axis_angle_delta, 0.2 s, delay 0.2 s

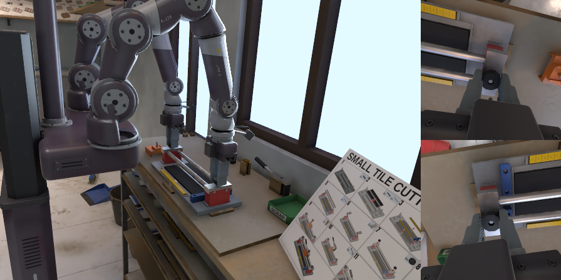R 344 -243 111, 0 0 -100, -4 100 0, 27. L 348 107 110, 0 0 -100, -2 100 0, 27. Base. Camera -117 -946 497, 49 82 -30, 86 -50 6

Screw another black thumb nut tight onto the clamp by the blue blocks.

right position: 0.0 -0.1 0.0; gripper: 3.7
left position: -0.1 0.0 0.0; rotation: 0.01 0.06 -1.00 1.0; gripper: 4.4
base: 0.0 0.0 0.0
